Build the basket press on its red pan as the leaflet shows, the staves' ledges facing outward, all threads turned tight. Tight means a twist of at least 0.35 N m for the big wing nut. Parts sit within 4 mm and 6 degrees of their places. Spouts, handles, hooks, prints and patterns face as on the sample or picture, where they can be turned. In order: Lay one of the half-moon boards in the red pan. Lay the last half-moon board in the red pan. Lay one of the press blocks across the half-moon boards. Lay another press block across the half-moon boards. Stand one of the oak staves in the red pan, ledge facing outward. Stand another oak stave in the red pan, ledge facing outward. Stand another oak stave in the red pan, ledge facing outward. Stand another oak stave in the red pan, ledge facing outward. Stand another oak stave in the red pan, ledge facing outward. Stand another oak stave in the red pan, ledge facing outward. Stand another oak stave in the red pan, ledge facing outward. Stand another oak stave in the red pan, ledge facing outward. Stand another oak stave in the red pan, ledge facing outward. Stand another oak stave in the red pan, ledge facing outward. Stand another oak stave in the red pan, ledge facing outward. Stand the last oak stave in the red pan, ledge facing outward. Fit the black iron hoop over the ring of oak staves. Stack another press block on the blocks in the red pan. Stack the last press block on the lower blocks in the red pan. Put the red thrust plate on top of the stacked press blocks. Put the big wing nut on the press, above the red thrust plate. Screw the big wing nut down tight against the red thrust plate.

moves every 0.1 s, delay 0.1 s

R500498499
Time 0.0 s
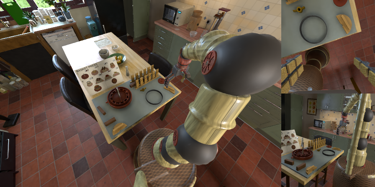C555 R566651376500600499594500533132e546532287

B502496500
B508485500
B516471501
B523459501
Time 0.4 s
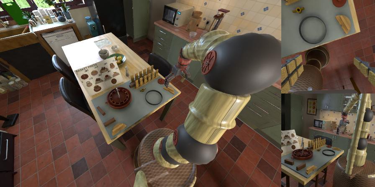C555 R567650378501600499594500533132e548532290

B527452501
B528450500
B526455500
B520464501
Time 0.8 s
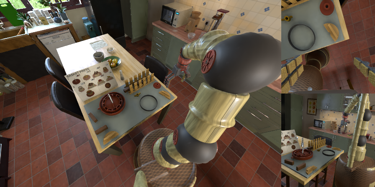C556 R565652376500600498594501533132e544532285

B513477501
hold
hold
hold
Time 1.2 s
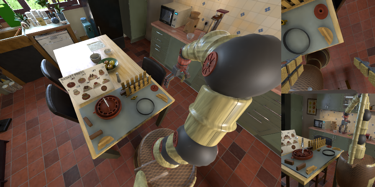C555 R564651375500600499594500533132e544532284

hold
hold
hold
hold
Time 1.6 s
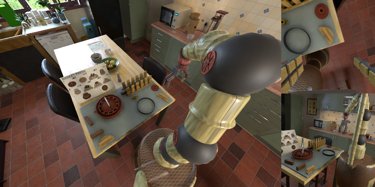C555 R566651377500600499594501533132e546532287

R499498497
hold
hold
R493498495500502500460
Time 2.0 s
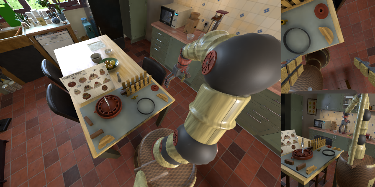C555 R566651376500600499594500533132e546532287

R485499490500504500460
R473502481500507500460
R463507473499510500500
R456511468499512500500
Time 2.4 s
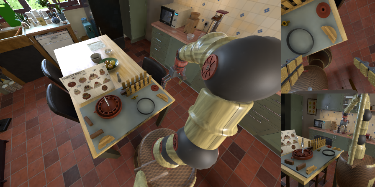C555 R556652370501600498597500524126e543531280

R454513468499512501460
R454514468499512501460
R454515468498512501460
R454516468498512501460
